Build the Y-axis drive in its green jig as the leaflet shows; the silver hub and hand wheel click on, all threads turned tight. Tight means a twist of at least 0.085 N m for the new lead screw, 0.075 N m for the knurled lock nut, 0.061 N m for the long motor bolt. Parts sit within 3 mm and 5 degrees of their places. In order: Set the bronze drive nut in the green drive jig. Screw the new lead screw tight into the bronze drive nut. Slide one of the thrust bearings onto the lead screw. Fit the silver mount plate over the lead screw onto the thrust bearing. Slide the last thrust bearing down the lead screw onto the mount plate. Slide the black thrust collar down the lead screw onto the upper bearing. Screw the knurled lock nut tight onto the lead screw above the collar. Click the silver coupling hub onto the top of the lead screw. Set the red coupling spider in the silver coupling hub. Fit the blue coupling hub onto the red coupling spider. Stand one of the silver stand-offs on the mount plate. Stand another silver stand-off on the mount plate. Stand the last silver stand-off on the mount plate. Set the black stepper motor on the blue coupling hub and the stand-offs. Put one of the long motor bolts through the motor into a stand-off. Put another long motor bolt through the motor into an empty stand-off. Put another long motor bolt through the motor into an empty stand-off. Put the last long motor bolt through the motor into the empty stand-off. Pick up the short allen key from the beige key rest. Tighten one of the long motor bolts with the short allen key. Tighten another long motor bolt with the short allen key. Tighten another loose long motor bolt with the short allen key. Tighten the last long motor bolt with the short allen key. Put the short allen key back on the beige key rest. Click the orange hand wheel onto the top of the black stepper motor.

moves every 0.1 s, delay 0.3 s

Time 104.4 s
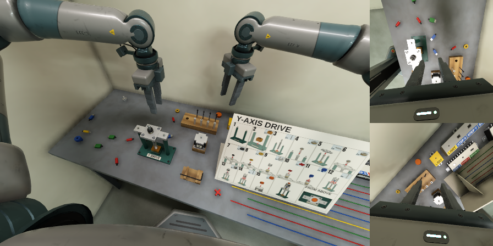C550 R548596367499600500536500407060e615530315 L473592353500600499523501597044e390514332 E509550

L517554554502492500500
L517556553502492500500
L517556552502492500500
L517557551502492500500
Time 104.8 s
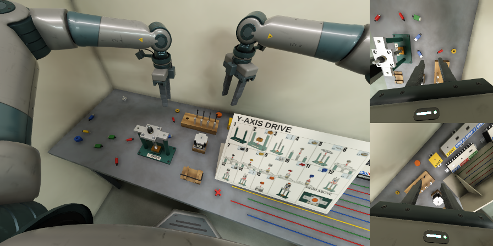C550 R549596367500600500536500407060e616529315 L480606375500600498514502599044e402522340 E509550

L515556547502492500500e543540514
L513554540502493500500e541539511
L509545526502494500500e531532507
L505534513
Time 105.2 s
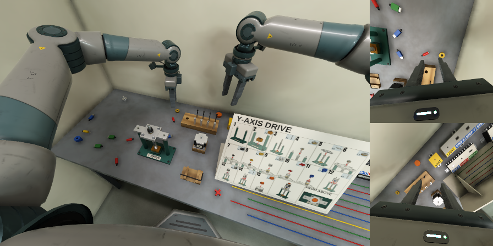C550 R549596367500600500536500407060e616529315 L486625393500600499504501600044e415535347 E509550

L501520504501498500500
hold
hold
hold
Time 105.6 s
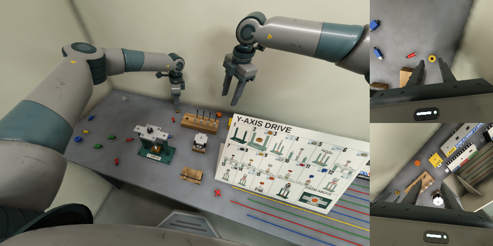C550 R549596367500600500536500407060e616529314 L489640401499600499498501600044e426546349 E509550

hold
hold
hold
R499500499 L499499499
L498499499
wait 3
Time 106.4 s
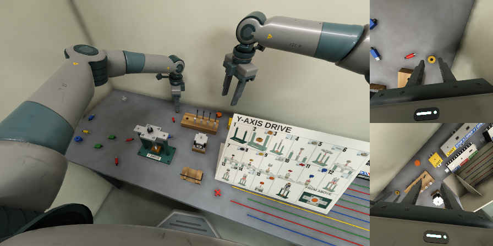C550 R549596367500600500536500407060e616529315 L489641402500600500497500600044e427548350 E509550

L500507499
L500515499
L500521499
L501520499
L501513499
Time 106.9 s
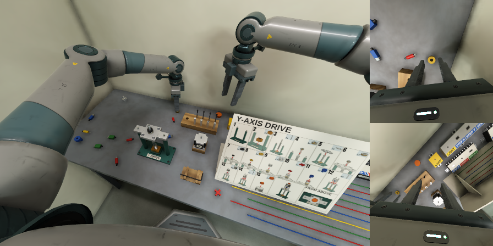C550 R549596367500600500536500407060e616529315 L489642402500600500497500600044e426548350 E509550

L500506499
hold
hold
hold
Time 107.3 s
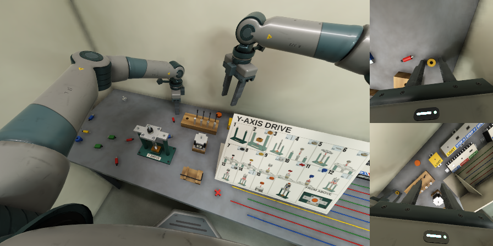C550 R549596367500600500536500407060e616529315 L489649402500600499497501600044e428552350 E509550

L500499499501499500460
L500499499501499500460
L500499499500500500470
hold
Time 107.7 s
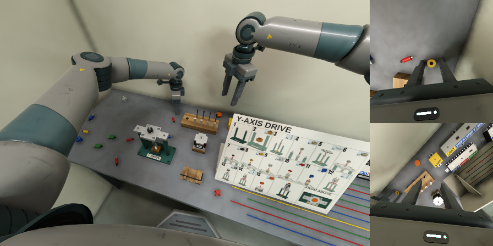C550 R549596367500600500536500407060e616529315 L489649402500600500497500600043e428553350 E509550

hold
hold
L500491498
L499482497501499500500
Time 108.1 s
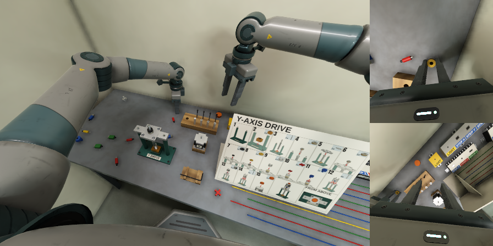C550 R549596367500600500536500407060e616529315 L489649402500600500497500600026e428553350 E509550

L498473493501493500500
L495469486500485500500
L492466475500472500500
L489465464499460499500e472472494
L486463457499451500500e468468491
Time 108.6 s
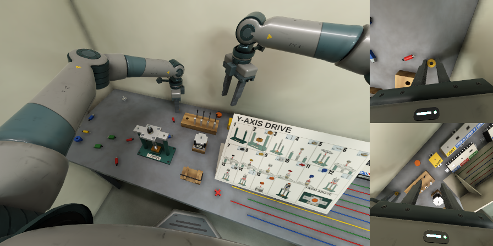C550 R549596367500600500536500407060e616529315 L489645401500600500495499600026e426550349 E509550

L485462453499446500500e468467489
L484462451499444500500e470468488
L485462450499444500500e470468486
L485462450499444500500e472469485
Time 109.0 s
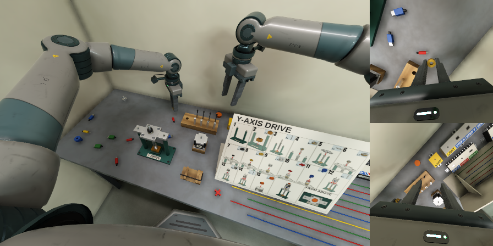C550 R549596367500600500536500407060e616529315 L485633391500600501455499589026e416539347 E509550

L484462450499443500500e475469484
L484461450499442500500e475469482
L483460449499441500500e476467480
L483459447499440500500
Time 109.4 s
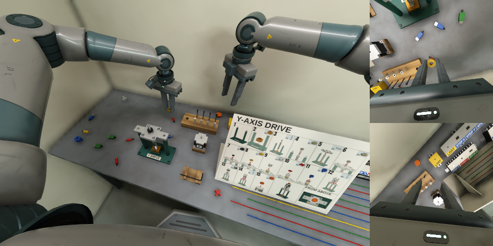C550 R549596367500600500536500407060e616530315 L481622377500600501413500549026e405527342 E509550

L483459446499440501500
L483459446498439501500
L484460448498441500500e481467474
L486464452499445500500
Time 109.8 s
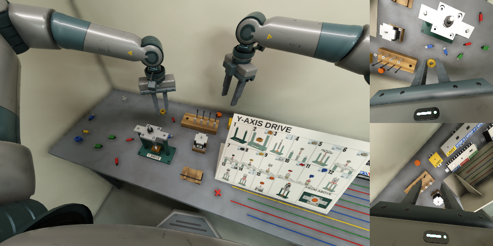C550 R549596367500600500536500407060e616529315 L475609360501600501402501482026e395516335 E509550

L488472459499453500500
L491485470499465501500
L494498481499477500500
L497510490499488500500
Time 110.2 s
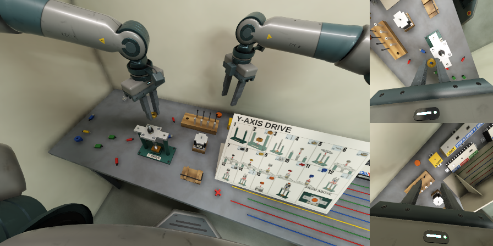C550 R549596367500600500536500407060e616530315 L470595343501600501437501422026e388504326 E509550

L499514494
L500511497
hold
hold
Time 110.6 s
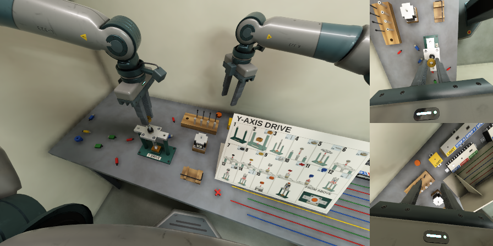C549 R549596367500600500536500407060e616530315 L466591333500600500474500404026e385501323 E509550

hold
hold
hold
hold
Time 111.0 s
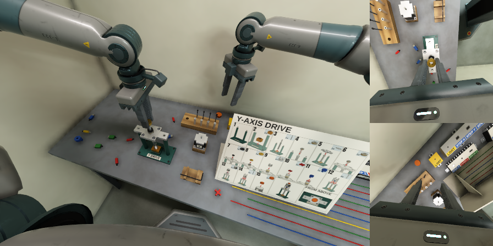C550 R549596367500600500536500407060e616530315 L466594332500600500475500403026e385502323 E509550

hold
L501499499
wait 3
L500503499
L500507499
L500511498
L500512498
L501515499e505505506
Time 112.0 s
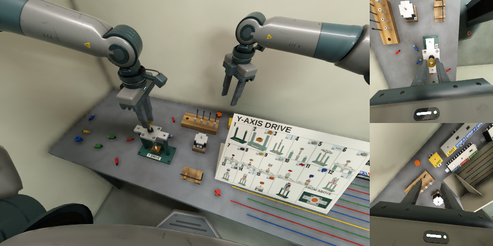C550 R549596367500600500536500407060e616530315 L466595332500600500475500403026e385502324 E509550

L500516499e505506506
L500512499e504505505
Le502504503
hold
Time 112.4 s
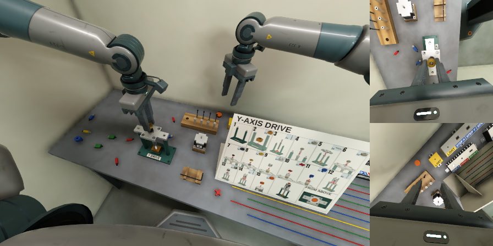C550 R549596367500600500536500407060e616530315 L466599332500600500475500403026e386504325 E509550

hold
L500499499500523500500
L500499499500546500500
L500499499500563500500e499512504
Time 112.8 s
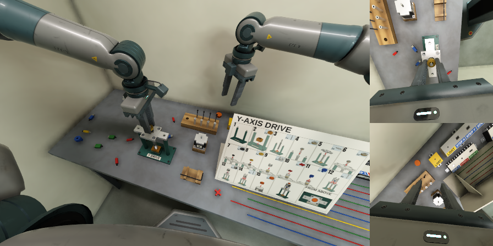C550 R549596367500600500536500407060e616530315 L466602332500600500475500403026e387505326 E509550

L501499499500568500500
L501499499500569500500e499510504
L501499498500570500500
L500499498500570500500e499510503
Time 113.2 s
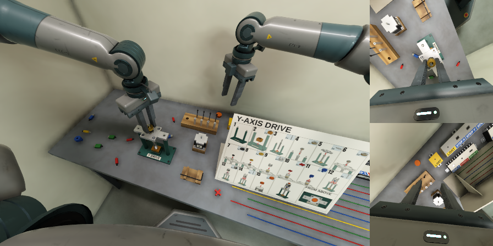C550 R549596367500600500536500407060e616530315 L466602332500600500430500429026e386508327 E509550

L500499499500570500500
L500499499500569500500e497508502
L500499499500569500500
L500499499500570500500
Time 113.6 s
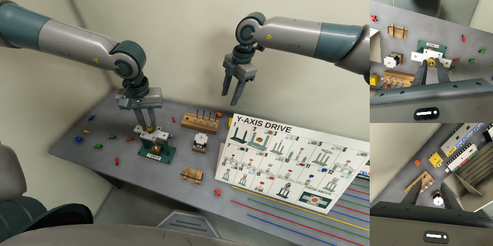C550 R549596367500600500536500407060e616530315 L466602332500600500400500505026e385511328 E509550

L500499499500570500500e498510503
L500499499500570500500
L501499499500569499500e500509502
L501499499500570500500
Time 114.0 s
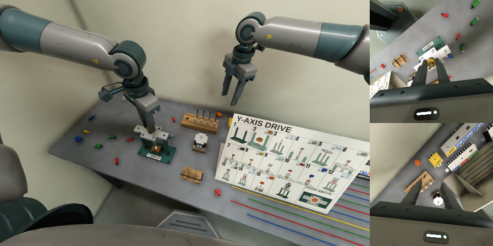C550 R549596367500600500536500407060e616530315 L466602332500600500436500577026e384514328 E509550

L501499499500570500500e499508502
L501499499500570500500
L501499499499569500500e498507502
L501499499499569500500
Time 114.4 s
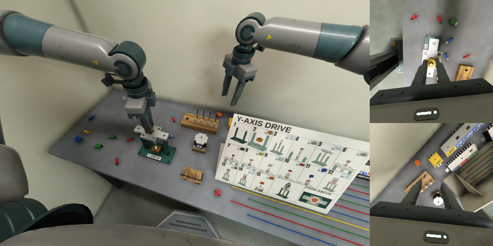C550 R549596367500600500536500407060e616530315 L466603332500600500504500600026e384517329 E509550

L500499499500570500500e499509502
L500499499500570500500
L500499499500570500500e500508502
L501499499500570500500
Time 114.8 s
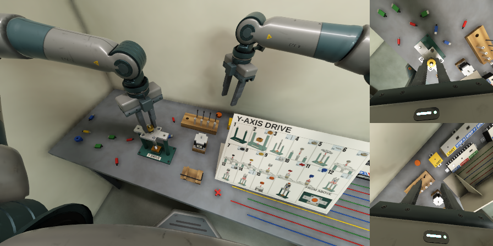C550 R549596367500600500536500407060e616530315 L466603332500600500576500565026e383520330 E509550

L501499499500570500500e500507502
L501499498500570500500
L501499498500569500500e500507502
L500499498500569500500e500506501
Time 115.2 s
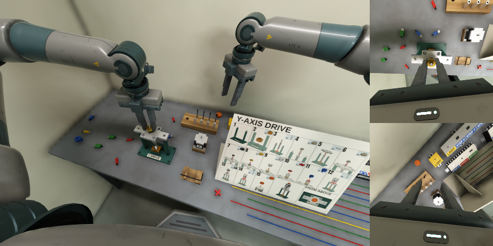C550 R549596367500600500536500407060e616530315 L466603332500600500597500476026e383523330 E509550

L500499499500566500500
L500499499500547500500
L500499499500525500513
hold
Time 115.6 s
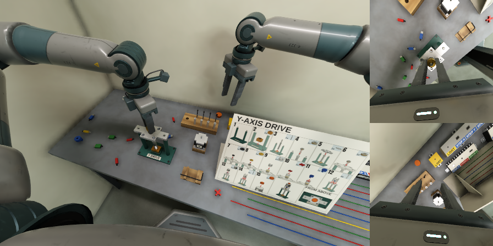C550 R549596367500600500536500407060e616530315 L466602332500600500548500412026e382525330 E509550

hold
hold
L501499499500496500500
L501499499500477500500e503497501
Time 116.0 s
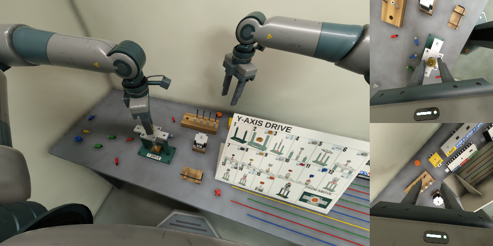C550 R549596367500600500536500407060e616529315 L466602332500600500518500402039e382526331 E509550

L501499499500455500500
L500499499500439500500e502492499
L500500498500433500500
L500500498500431500500
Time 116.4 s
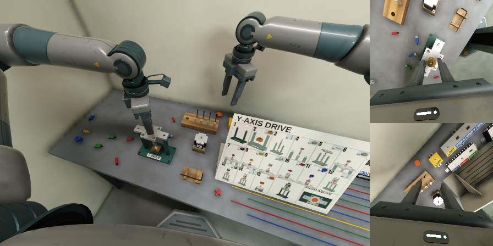C550 R549596367500600500536500407060e616530315 L466603332500600500532500405039e382526331 E509550

L500499498500430500500e502493499
L500499499500430500500
L500499499500430500500
L501499499500431500500e504494500
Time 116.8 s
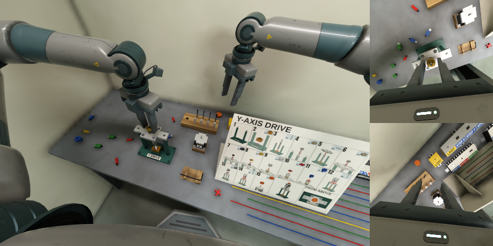C550 R549596367500600500536500407060e616530315 L466603332500600500585500447039e382524330 E509550

L501499499500431500500
L501499499500431500500e503491499
L500499499500430500500
L500499499500430501500
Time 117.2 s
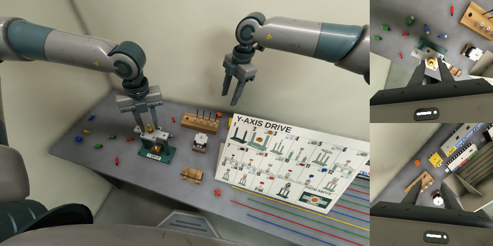C550 R549596367500600500536500407060e616530315 L466603332500600500593500538039e383522330 E509550

L500499499501430500500e503492499
L500499499501431500500
L500499499501431500500
L501499499500431500500e503494500
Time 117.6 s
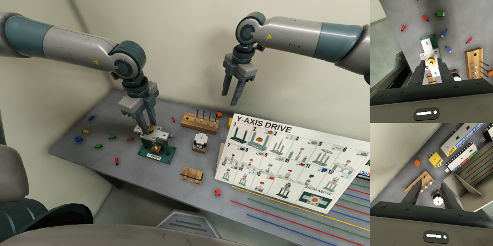C550 R549596367500600500536500407060e616530315 L466603332500600500534500594039e383519329 E509550

L501499498500430500500
L501499499500430500500e504490499
L500499499500430500500
L500499499500430500500
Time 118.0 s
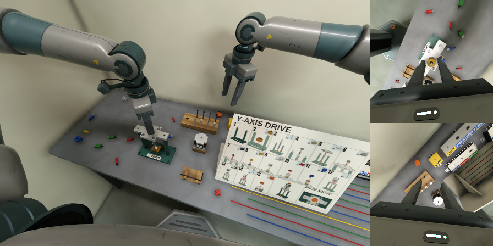C550 R549596367500600500536500407060e616530315 L466603332500600500454500589039e384516329 E509550

L500499498500431500500e504490498
L500499499501431501500
L500499499501431501500
L501499499500430500500
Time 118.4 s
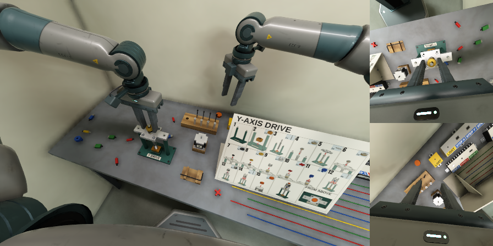C550 R549596367500600500536500407060e616530315 L466603332500600500403500525039e384513328 E509550

L501499499500430500500e504492499
L500499499500430500500
L500499498500434500500
L500499499500454500500e504493499
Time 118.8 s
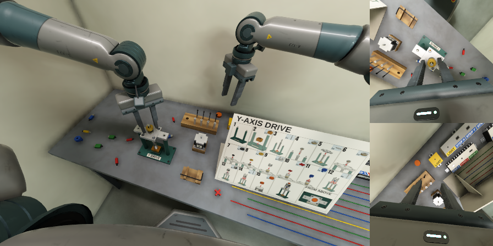C550 R549596367500600500536500407060e616530315 L466603332500600500416500445039e385510327 E509550

L500499499500476500461
hold
hold
hold
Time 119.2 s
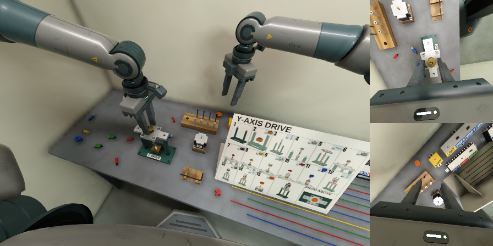C550 R549596367500600500536500407060e616530315 L466603332500600500467500406039e386507327 E509550

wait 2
L500499499500523500500
L500499499500546500500
L500499499500563500500e498511504
L500499499500568500500
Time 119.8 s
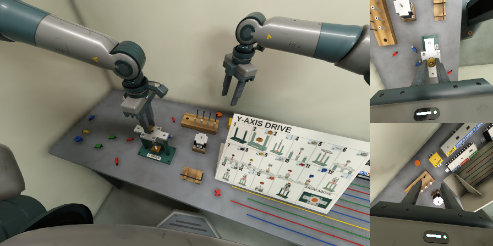C550 R549596367500600500536500407060e616530315 L466603332500600500473500404026e387506326 E509550

L501499499501569500500e499509503
L501499498500569500500
L501499499500570500500e498509503
L501499499500570499500
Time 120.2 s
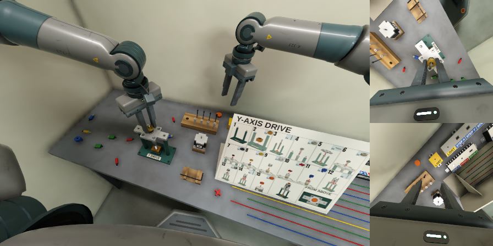C550 R549596367500600500536500407060e616530315 L466603332500600499429500430026e386509327 E509550

L500499499500570499500e497508501
L500499499500569499500
L501499499500569499500
L501499499500569500500e498511503
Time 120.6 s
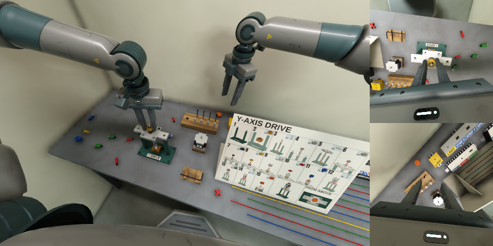C550 R549596367500600500536500407060e616530315 L466603332499600500401499516026e385512328 E509550

L501499499500570500500
L501499498500570500500e497508502
L501499498499570500500
L500499498499569500500e499508502
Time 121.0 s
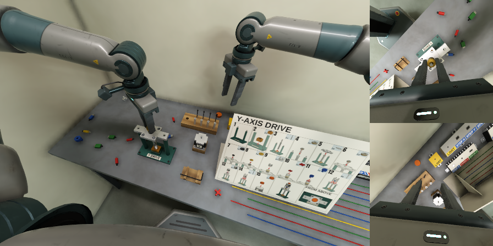C550 R549596367500600500536500407060e616530315 L466603332500600500437500577026e384515329 E509550

L500499499499569500500
L500499499499569500500e499508502
L501499499499570500500
L501499498500570500500e500507502
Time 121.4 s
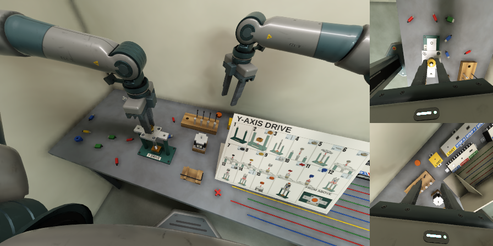C550 R549596367500600500536500407060e616530315 L466603332500600501525500597026e384518329 E509550

L500499498500570500500
L500499498500570500500e501508502
L500499499499569500500
L500499499500569500500e501507502
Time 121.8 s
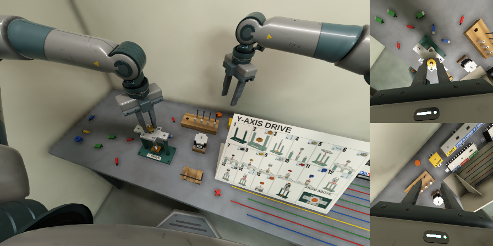C550 R549596367500600500536500407060e616530315 L466603332500600500588500547026e383521330 E509550

L500499499500569500500
L501499498500570500500e502506502
L501499499500570501500
L501499499500566501500
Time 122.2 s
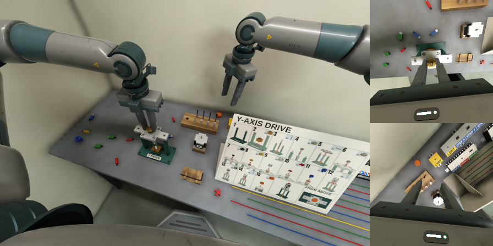C550 R549596367500600500536500407060e616530315 L466603332500600500594500466026e382524330 E509550

L500499499500547500500e500504501
L500499499500524500513
hold
hold
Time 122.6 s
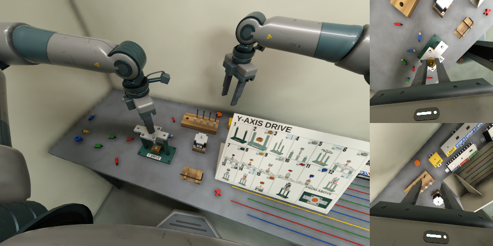C550 R549596367500600500536500407060e616529315 L466603332500600500539500408026e382526331 E509550

hold
L500499499500496500500
L500499498500477500500
L500499498500455500500
